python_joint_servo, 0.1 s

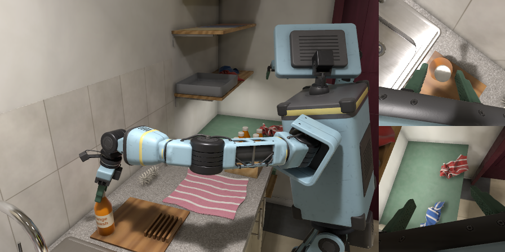R joints 17 121 11 109 87 -85 77, 407 -550 1284, 35 -50 -79, -82 -58 0, 110. L joints 121 62 -114 56 -89 70 -150, 556 648 1082, 28 20 -94, 58 -81 0, 55. Torso joints 494. Base. Camera -213 1161 1659, 56 -75 -36, -81 -59 -2
right.servo_j([0.304, 2.106, 0.192, 1.895, 1.523, -1.475, 1.341])
right.gripper.move(0.110)
left.servo_j([2.116, 1.086, -1.989, 0.980, -1.547, 1.230, -2.625])
left.gripper.move(0.055)
torso.move(0.494)
base.move(0.000, 0.000, 0.000)

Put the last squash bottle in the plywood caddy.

left.servo_j([2.117, 1.087, -1.989, 0.981, -1.547, 1.231, -2.624])
left.gripper.move(0.015)
